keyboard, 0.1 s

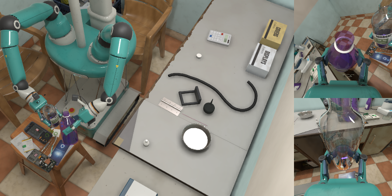R -383 1295 722, 73 34 -60, -63 0 -77, 58. L -295 1204 630, -80 40 -46, -16 59 79, 69. Camera 1403, 4 83 56, 100 -5 0

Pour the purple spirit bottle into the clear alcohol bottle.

R> x10 L> a20 r4 s3 k4 l1 x11
